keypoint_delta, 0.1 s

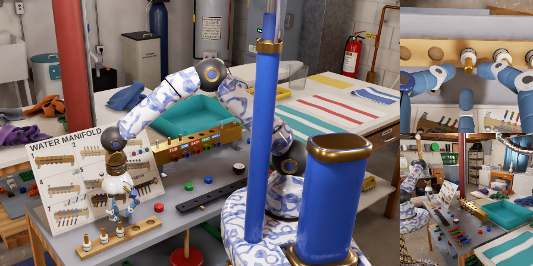R -232 763 1072, 0 100 0, -99 0 -16, 29, tips 0 -22 146, 20 11 147, -20 11 146. Base. Camera 856, 1 41 91, 100 -2 0

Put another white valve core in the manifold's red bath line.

R499506499504501502496501500t500500500i500500500m501500500 B500500500
